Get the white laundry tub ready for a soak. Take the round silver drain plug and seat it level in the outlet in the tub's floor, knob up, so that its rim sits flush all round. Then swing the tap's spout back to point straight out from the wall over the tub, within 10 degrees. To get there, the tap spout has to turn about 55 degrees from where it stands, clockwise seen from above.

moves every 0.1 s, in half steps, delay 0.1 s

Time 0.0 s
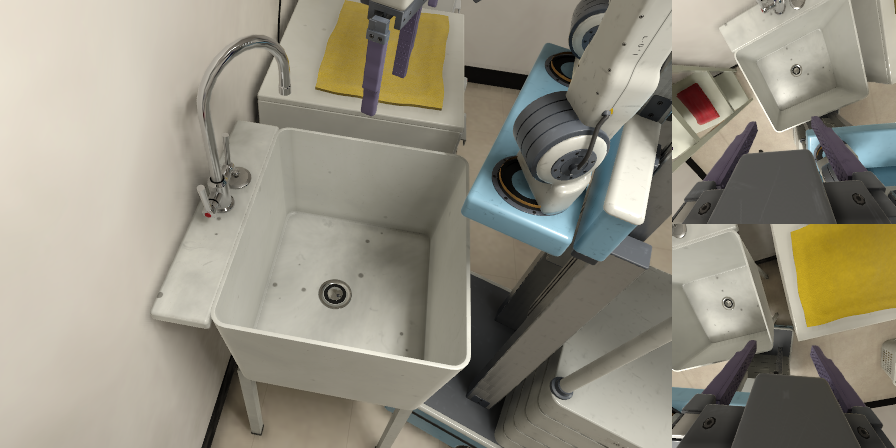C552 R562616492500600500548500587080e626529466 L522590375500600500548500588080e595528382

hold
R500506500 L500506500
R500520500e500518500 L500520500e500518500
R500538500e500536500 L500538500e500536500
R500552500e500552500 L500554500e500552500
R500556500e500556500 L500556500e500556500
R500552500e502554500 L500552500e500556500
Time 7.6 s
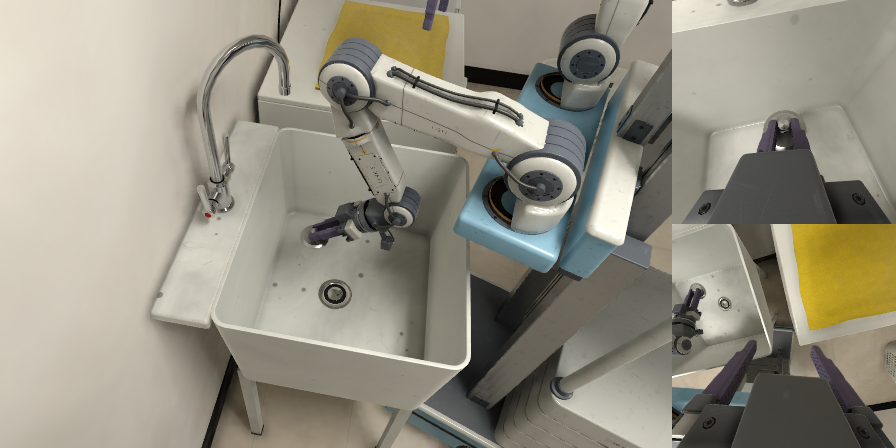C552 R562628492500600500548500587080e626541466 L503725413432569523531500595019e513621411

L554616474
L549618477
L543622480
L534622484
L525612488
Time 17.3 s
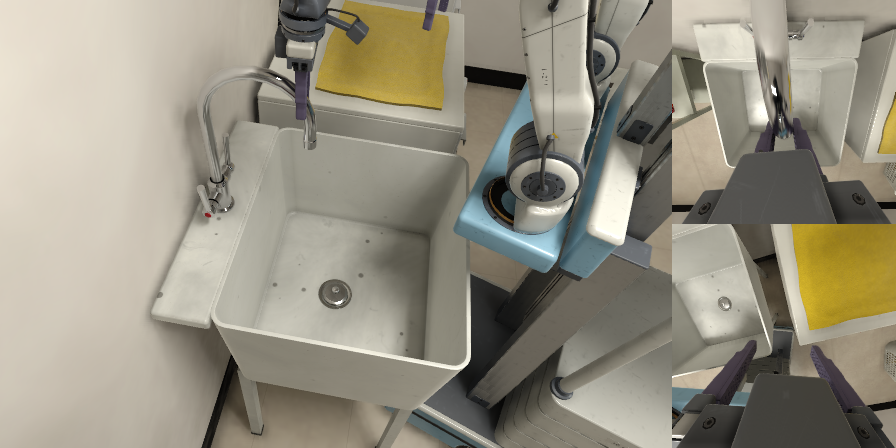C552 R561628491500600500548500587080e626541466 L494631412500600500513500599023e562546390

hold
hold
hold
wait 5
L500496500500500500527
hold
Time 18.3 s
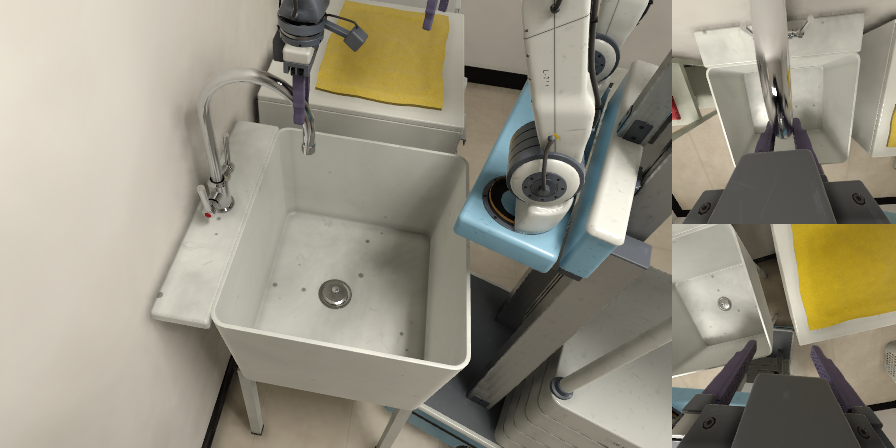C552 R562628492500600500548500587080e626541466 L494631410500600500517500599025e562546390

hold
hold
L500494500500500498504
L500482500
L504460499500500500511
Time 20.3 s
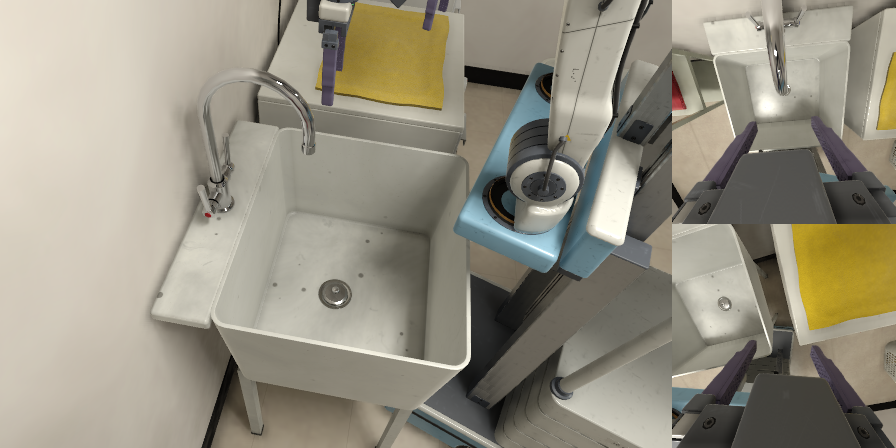C552 R562628491500600500548500587080e626541466 L506613408500600500517500599080e576542386

hold
hold
hold
hold
hold
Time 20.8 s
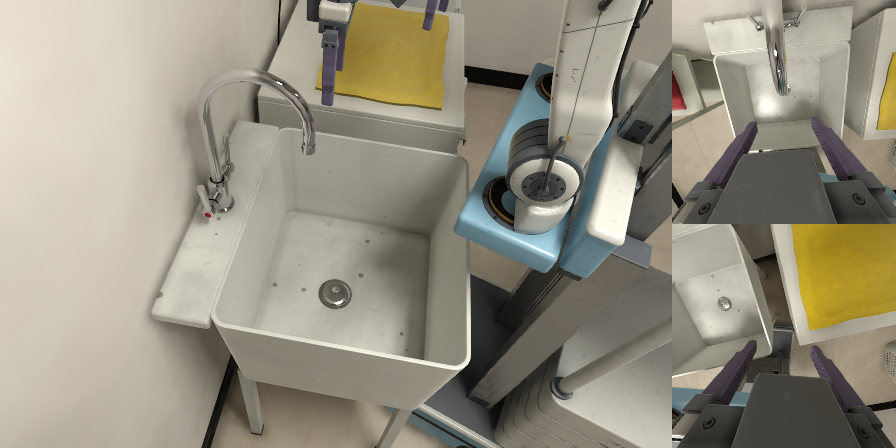C552 R562628491500600500548500587080e626541466 L506613408500600500517500599080e576542386

done
